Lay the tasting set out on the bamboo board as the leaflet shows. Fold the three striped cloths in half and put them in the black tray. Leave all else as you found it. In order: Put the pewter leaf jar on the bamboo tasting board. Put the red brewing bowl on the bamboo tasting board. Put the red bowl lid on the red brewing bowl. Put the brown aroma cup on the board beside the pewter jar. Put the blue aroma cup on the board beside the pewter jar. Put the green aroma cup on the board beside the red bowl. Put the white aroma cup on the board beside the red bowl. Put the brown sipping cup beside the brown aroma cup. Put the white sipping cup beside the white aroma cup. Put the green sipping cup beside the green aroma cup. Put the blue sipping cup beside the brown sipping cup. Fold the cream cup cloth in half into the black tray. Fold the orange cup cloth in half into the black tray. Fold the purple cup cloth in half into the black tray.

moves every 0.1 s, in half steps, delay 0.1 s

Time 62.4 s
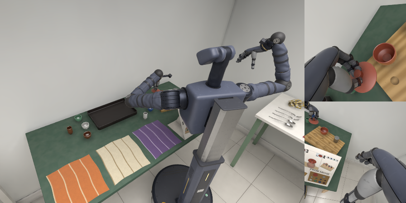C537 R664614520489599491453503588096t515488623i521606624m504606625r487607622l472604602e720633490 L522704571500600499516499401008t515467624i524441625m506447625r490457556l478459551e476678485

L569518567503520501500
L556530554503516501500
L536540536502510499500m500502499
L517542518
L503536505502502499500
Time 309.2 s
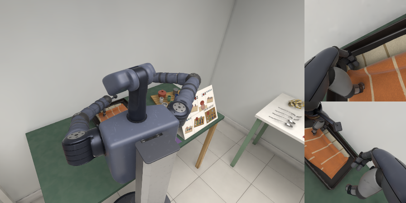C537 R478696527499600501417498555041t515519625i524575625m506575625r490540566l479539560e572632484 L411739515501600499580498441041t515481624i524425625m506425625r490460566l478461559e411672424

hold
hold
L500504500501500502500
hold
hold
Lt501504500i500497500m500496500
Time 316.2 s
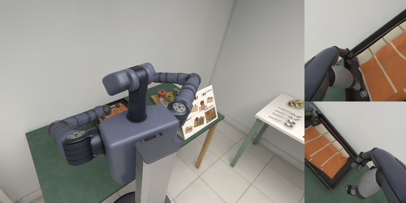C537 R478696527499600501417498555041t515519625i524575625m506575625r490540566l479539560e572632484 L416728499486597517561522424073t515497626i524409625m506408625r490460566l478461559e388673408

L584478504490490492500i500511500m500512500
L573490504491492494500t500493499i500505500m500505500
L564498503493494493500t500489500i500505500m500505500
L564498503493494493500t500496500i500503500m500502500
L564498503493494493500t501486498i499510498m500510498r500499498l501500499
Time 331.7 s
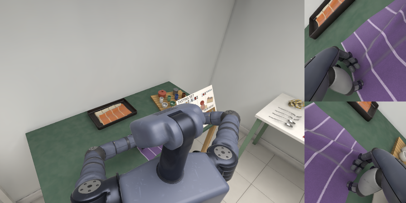C537 R537735469501600500435500576025t515526624i524567625m506565625r490540566l479539560e611648416 L496740439505600494559492420025t515473624i523433625m506434625r490460566l478461560e443681374

R529512439516500516500
R524520453513500513500 Li501501500
R512518475
R503514491502500503500 Li501502499
R499514496
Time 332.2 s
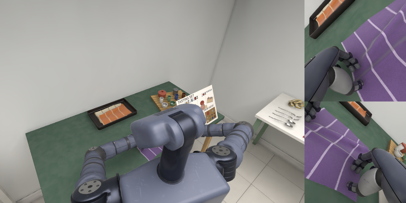C537 R542738457491599511435485575025t515526624i524567625m506566625r490540566l479539560e626655404 L496740439505600494560492420025t515473624i524433626m506434625r490460566l478461560e443681374

R503514493501500502500
R508506490 Lm500499500
R510506486e513510484
R510506486e512510485
R510504486 Li499501500
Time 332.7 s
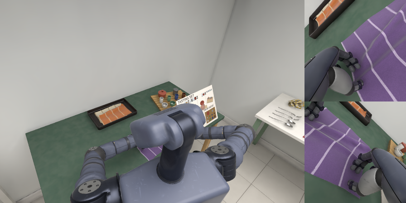C537 R543740455489599512436484575021t515531623i524567625m506567625r490540566l479539560e628657401 L496740439505600493560492420025t515473624i524433625m506433625r490460566l478461560e443681374

R512504485t500494501
R511504483t500493502
R509504484t500492502e510508486
R509504484t500491502
R512506482
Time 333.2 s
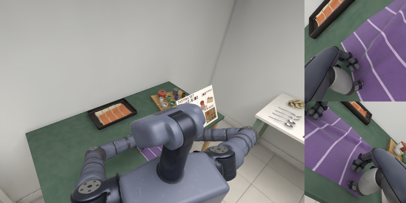C537 R546740451489599512436484575021t515531624i524567625m506567625r490540566l479539560e631658398 L496740439505600494560492420025t515473624i524433625m506433625r490460566l478461560e443681374

R513506484t501490501 Lm500499501
R512506485
R512506485t500489502
R511506483t500490502e512504485
R510506486t500490502e509510484
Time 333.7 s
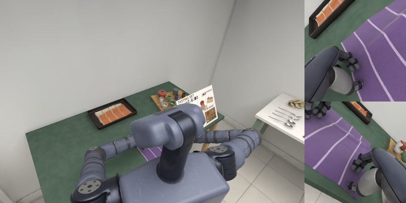C537 R548740448489599512436484575023t515528624i524567625m506567625r490540566l479539560e633658395 L496740439505600494560492420025t515473624i524433625m506433625r490460566l478461560e443681374

R508506490e506504491
hold
Rt500490501
Rt500490501 Li500501500
R503502501499502498500t500482501i500506500m500507500 L500500500t500507500i500494500m500492500
R502492503495506496500t501474500i500513500m500514500 L498492501498506501500t500513500i500485500m500483500
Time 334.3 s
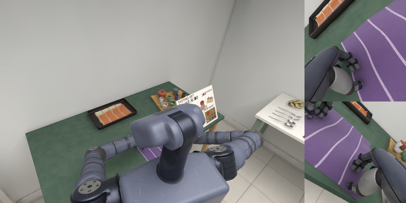C537 R549739446489599512436484575024t515527624i524567625m506567625r490540566l479539560e635658393 L496740439505600494559492420025t515473624i524433625m506433625r490460566l478461560e443681374

R495486511491508494500t500474499 L495486503500510500500i500483499m499482499
R482488531490506492500t500487498 L497488502499506498500i500490500m500491500
R473494547489502491500t499505500 Li500499500m500501500
R468496553489500491500t499511500 L498498501
R468496553488500489500t500510500 L498498501499500498500
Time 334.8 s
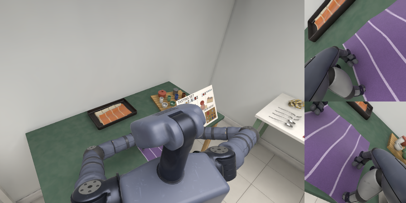C537 R546737452496600505439493579062t515503624i524580625m506580625r490540566l479539560e630658399 L495738439505600492556491418054t515486624i524417625m506417625r490460566l478461560e442680374

R470496552489500491500 Li500501500
R471498551489500491500
R473506549489500491500 L500504500
R477510542493500493500 L500508500
R488512522 L500510500
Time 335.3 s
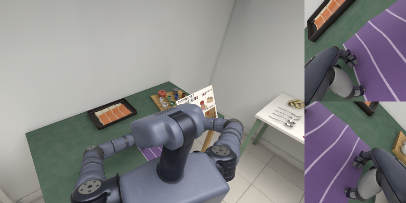C537 R538737466505600493438508578053t515512624i524580625m506580625r490540566l479539560e615658412 L495738439506599492556490418052t515487624i524419625m506419625r490460566l478461560e441680374

R499510506499500498500 L500508500
R502508499500500500500 L501506497
R501506497 L502504496
R504504495 L504504495m500501500
R508504490 L506504491m500502500
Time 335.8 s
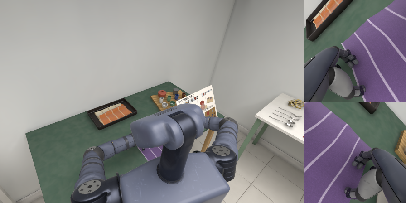C537 R537740469506599492439510578053t515512624i524580625m506580625r490540566l479539560e611659414 L495740439506600492556490418053t515487624i524419625m506418625r490460566l478461560e442681374

R508504487 L508504487i500501500
R510504486 L510504486497500499500m500504500
R510504486i500498500m501499500 L510504486e501498502
R511504488m501498500 L508504487m500505500
R509504489i500498500 L508504487
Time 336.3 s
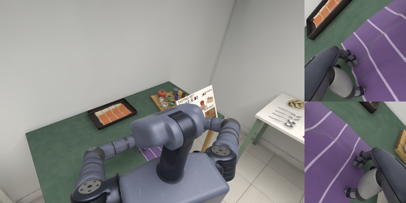C537 R538740466506600492439510578054t515512624i524582625m506582625r490540566l479539560e614658412 L497740437505600492556490418053t515487624i524420625m506417625r490460566l478461560e442681374

R509504489i500497500 L509504489m500505500
R510504486m500497501 L511504488
R510504486 L510504486
R510506486 L510504486m500504500
R511506488i500501500m499497500 L508504487
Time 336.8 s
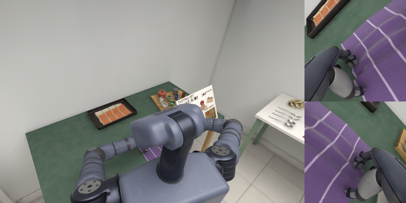C537 R540739464506600493439509578052t515513624i524579625m507581626r490540566l479539560e616658411 L499740434506600492556490418052t515487624i524419625m506420625r490460566l478461560e442682373

R510506486 L509504489
R509506489 L508504490i500503500m500499500
R507506493m500497500 Li500504500m500497500
L504504495i500505500m500497500
hold
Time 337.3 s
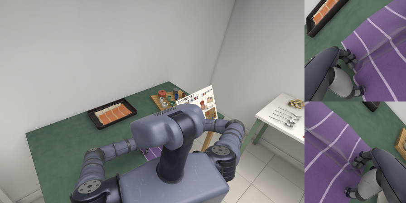C537 R542739462506600493438509578053t515513624i524580625m506581626r490540566l479539560e618658409 L500740432506600492556490418052t515487624i524417625m506422625r490460566l478461560e443682373

Rm500497499 Li500506500
Li500506500m500499500
Li500506500
Li500506500m500499500
Lm500499500
Li499505500
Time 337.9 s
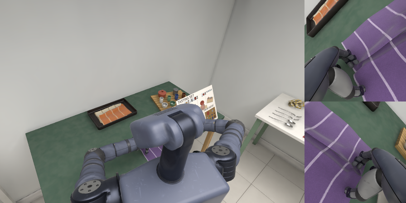C537 R542740462506600493439510578052t515513624i524580625m506580625r490540566l479539560e618658409 L501740432506600492556490418052t515487624i524420626m506420625r490460566l478461560e443683373

Lm500499500
R502504499 L500504500
R499504503m499498500 L498504501
R496504508 L496504505i500503499
R494504509i500501500 L494504506
R495504511m500501501 L494504506
R493504512i500504500 L493502507i500499500
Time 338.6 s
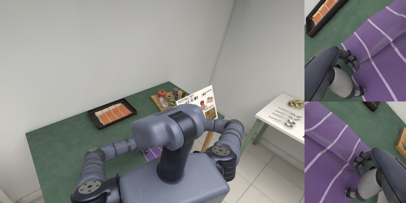C537 R541740463506600492439510578049t515513624i523577625m506577625r490540566l479539560e617658410 L500740433506599492556490418050t515487624i524423625m506421625r490460566l478461560e443682373

R491504511i500505500m501503501 L491502508
R491504511i500506501m501505501 L492502510i500497501m500497501
R492504510 L492502510i500496501
R492504510i501506501m500506501 L492502510
R492504513m500505501 L491504511i500495500m500497501
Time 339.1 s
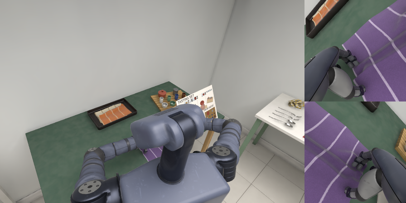C537 R539740465506599492439510578050t515513624i523578625m506578625r490540566l479539560e615658411 L499740434506599491555490417049t515486624i524423625m506421625r490460566l478461560e442682373

R492504513i501506500m500505501 L491504511i500495500m500497501
R492506510i501506500 L492504510i500494500m500496501
Ri501506500
Rm500505501 L498504504i500495500
Li500495501m500495501
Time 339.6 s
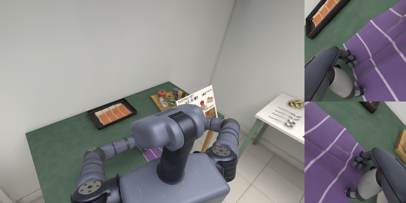C537 R538740467506600492439510578052t515513624i524580625m506579625r490540566l479539560e613659413 L498740436506599491556490418051t515486624i523420625m506421625r490460566l478461560e442682373

Rm500505501
R499500503t500507500i500495500m500495500 L498498504500500500500t500493500i501505500m500505500
R498488501501500502500t500512500i500488500m500489500 L499488503504500502500t500488500i501512500m500512500
R500480500505500504500t500512501m500489500 L502480503505500504500
R502484496505500504500t500506499i499497499m500497499l500500499 L503484501505500504500t501492499i499504499m500503499r500500499l500500499
R502492496505500504500t500499500i500498500m500498500l501500500 L502492499504500502500t500501500i500502500m500502500r499500500l501500500
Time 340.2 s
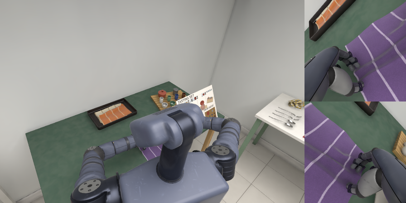C537 R538737467505600494438507578031t515524624i524570625m506570625r490540566l479539560e614658412 L498737437504600494556493417030t515476624i524431626m506431625r490460566l478461560e442681374

R501498497505500504500t500503499i500497499m500497499 L500498500504500502500t500497499i500504499m500504499r500499500
R501500497505500504500t501518496i499489498m500490497r500501498l500500498 L498500501505500504500t501485496i499511498m500510497r500499498l500500498e499494503
R502500496t500502500i500499500m500499500r499500500l499500500 L498500501505500504500t500499500i500501500m500501500r501500500l499500500
R502500496504500502500t500508498i499496499m500496499r500500499l500500499 L500498500505500504500i500497501m500497501r500501501l500500501
R502498496505500504500t499491502i501504501m500504502r500500501l500500501 L500498500505500504500
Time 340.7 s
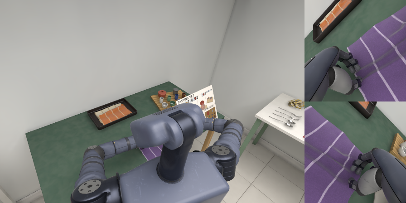C537 R538736467501600498438502579017t516532623i523565624m506565624r490540565l478539559e617658410 L497737437501600498556498417018t515469623i523436625m506435624r490460565l478461559e442680374

R502498496505500504500 L498498501504500502500t500503501l501500500
Li500499500
L500500500
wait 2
R502502499 L504502499500502500500t500499500
R503502498500498500500 L508502497501504502500t501492498i500504499m500503499r500499499l500500499
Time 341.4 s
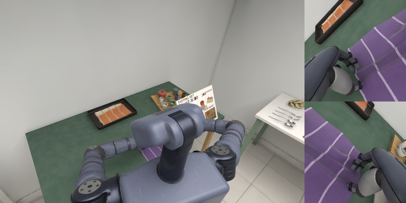C537 R539736466499600501438499579027t515526624i524568625m506568625r490540566l478539559e619659409 L497736437499600501556501417027t515474624i524432625m506432625r490460566l479461560e442680374

R503502498 L509502496501504502500t500498500i500503500m500502500r500499500l500500501
R502504496500498500500 L508504497500504500500t501493498i500503499m500503499r500500499l500500499
R501512497 L504512499t499502501i500500501m500501501r500500501l500500501
R499520498 L502520499t500494499i500503500m500503500r500500499l500500499
R500518500 L502518499t499504501i500498500m500499500r500500501l500500501
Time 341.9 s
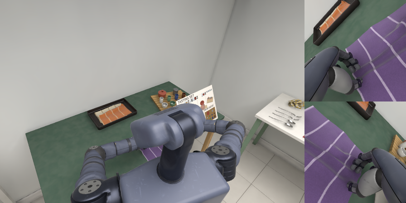C537 R539738466499600501437499578027t515526624i524568625m506568625r490540566l478539559e619659409 L499738437499600501553501415018t516468623i524436625m506435624r490460566l479461559e443681374

R501510502 L500512500i500499500m500499500
R500508500 L500508500t500505501
R500508500 L500508500
hold
hold
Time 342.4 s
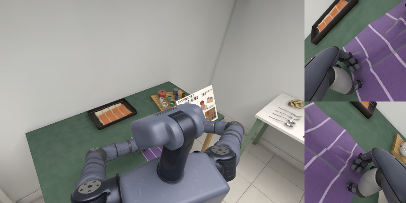C537 R539740466499600501437499578027t515525624i524568625m506567625r490540566l478539559e618660409 L499741437499600501553502415021t515471624i524435625m506435625r490460567l478461560e444682374

hold
R504508495t501501500m500501500 L502506496t501502501
R506508491t501501501 L506506491
R508508490 L508506487t501503501
R508506490 L510506486i500502500
R507508488t501496501m500499500 L510506486t501505501
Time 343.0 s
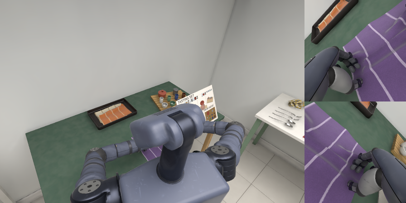C537 R540740465499600501437498578024t514529624i524568625m506569625r490540566l478539559e619660408 L500741436499600502554502416021t515469624i524432626m506435625r490460567l478461560e444682373

R507508488t501494501 L510506486i500505499
Rt501492502 L507506488t500505501
Rt502491502 L504506492497502499500t500506501i499506499
Rt502490502m500498500
R504508495t502489502 L502504496499500498500t500508502i500501500
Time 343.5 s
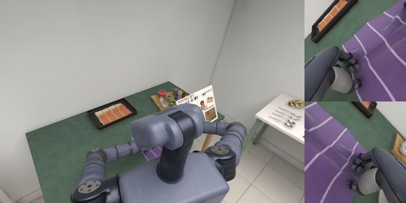C537 R540740463499600502437498578022t515531624i524568625m506569625r490540566l478539559e620660407 L501741434499600501553502415018t516469624i524436625m506435625r490460567l478461560e444683373

Rt502488501
Rt502486501i500502500m500500499 Lt500510502i500497500m500497501
R504502495t501485501m500501499 L501500497t499513501i500495500m500496500
R505496497 L502494499t499514501m500497500e499492506
R501496502t500490501m500502501 L498494504
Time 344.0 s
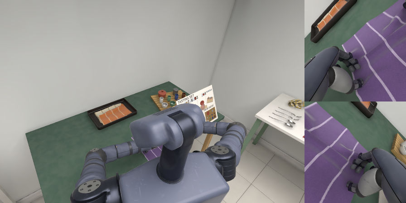C537 R541740463499600501437499578030t516524624i524569625m506568625r490540566l478539559e620660407 L502740433500600501553501415025t515473625i524434625m506433625r490460567l478461560e444683373

R496496508t500496500i500501500 L492496510t500502500i500499500
R492498510t500510499i499498500m500498500 L488498515t500495499
R491500511t499506499i499500500m500500499 L488500515501500502500t501493499
R493502507t499507499i500499500m500497499 L494502509
R497506502t500512497i500495499m500494498r500500498l501500498 L499506503t500497500
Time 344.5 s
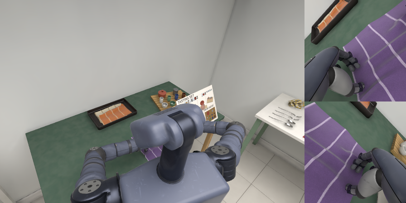C537 R540740465500600501437499578032t516521624i523569625m506568625r490540566l478539559e619660408 L500740436499600501553501415032t515478625i524431625m506431625r490460567l478461560e444682374

R500508500t501517496i499492498m500491497r500500497 L500508500
R502508499t500499501i500501501m500501501r500500501l500500501 L500508500
Rt500499501i500501500m500501501r500500501l500500501 L499508498
Rt500500501i500499501m500500501r500500498l500501498
Rt500499500i500499500
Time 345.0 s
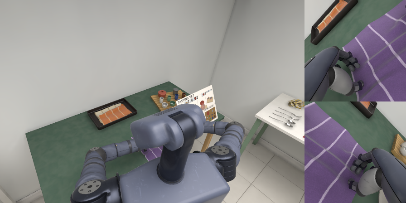C537 R539741465499600501437498578018t516532623i523565624m506565624r490540565l479539559e618661408 L500740436499600501553502415029t515475624i524431625m506431625r490460567l478461560e444682374

Rt500498501r500500497
Rt500499500i500498500m500499500r500501498l500500498 Lt500498500i500502500m500502500
R502506499501500502500t501510498i500493499m500494499 Lt500495500i500505500m500505500
R502506499502500503500t502523491i499487496m499488495r500501498 L498508501501500502500
R502506499502500503500t504531485i498482493m499484492r499501497l500501498 L498508501504500502500t500495500i500505500m500505500
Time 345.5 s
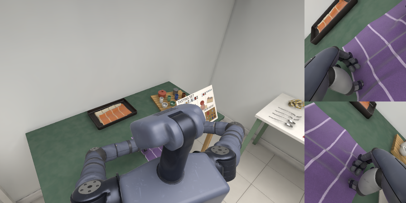C537 R539741465498600502437497578008t516537622i523562625m506559623r490541561l478540555e619661408 L500740436499600501553501415024t515474625i524435625m506435625r490460567l478461560e444682374

Rt503523488i498485494m499487494 L496508501t501499500i500505500m500505500
R500504500t502519490r500501497l501501498 Li500505500m500505500
R500504500503500501500t502520490i497486495m500490496l500501498 L496510501502500503500i500505500m500505500
Rt502521490i497485495m500490496r500501498 Li500505500m500505500
Rt502522489i497484494m500490495 Li500505500m500505500
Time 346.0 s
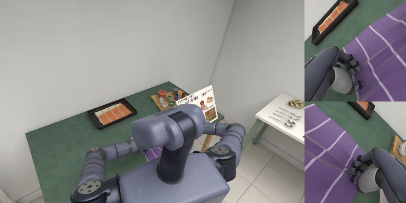C537 R539741465496600505437494578000t518546619i523557624m506551621r490542557l478542552e619661407 L500740436498600503552504415017t514474625i524442626m506442625r490460567l478461560e444682374

Rt502523487i497482493m499488494l500500499 Li500506500m500505500
Rt502523487m499488494 Li500506500m500505500
Rt501524487i495482493 Li500506499m500505500
Rt501525486m497487493 Li499506499m500505500
Ri494482492m499487493 Lt501492499m500502499r500500499l500500499
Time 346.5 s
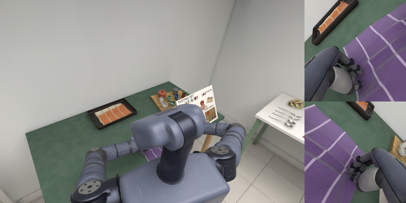C537 R539741465496600505437494578000t519547620i525556625m506549622r490543556l478542551e620661407 L500740436498600503552504415008t514474625i524451625m506450625r490460567l478461560e444682374

Rt501525486i495480492 Lt502476493i497509496m499508495r500500497l501500498
Ri496479491 Lt504462485i495514493m498514491l501500497
Lt505462482i494515492m498515491r500500497
Rt501525485i495479490m500490494 Lr500500497l501500497
Lt505468483m498512492r500500497
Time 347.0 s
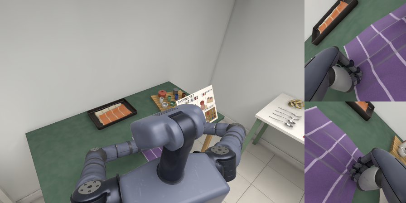C537 R539740465496600505437494578000t518549620i521558626m505546621r490543556l478542551e620661407 L500741436498600503552504415000t515461622i523456623m506458622r490460563l479461557e444682373

Ri497477490 L497504502500498500500m498513492r500500497l501500498
Rt500524486 L497504502t505468483r500500497l500500498
Rt501518489m500497498 Lt505468483l500500498
Rt503514492m500497499 Lt505467483r500499497l500499498
Ll500499498
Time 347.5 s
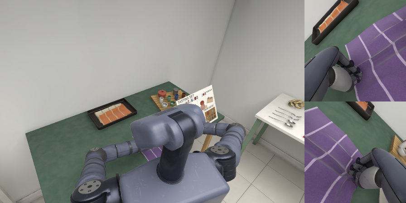C537 R539741465496600505437494578000t516559616i525550624m505539617r490543556l478542551e620662407 L500741436498600503553504415000t515461622i523456623m505459622r491460559l479461553e444682373

hold
R502502499t503512493i495487494m500498499 L498500501t505469484i495512493m498510493
R502490499t501497501i497496498m500508503r500498502l500500502 L498490501t503484493i499500500m500497499r500501502l500500502
R500484500t499475507i500511501m501524506r500499504l501497504 L500482500499500498500t500506500i501486501m501481502r500501506l500501505
R498484501499500498500t500470508i500519502m501528507r500498508l501499506 L501484497t499518502i502476502m501474503r500500505
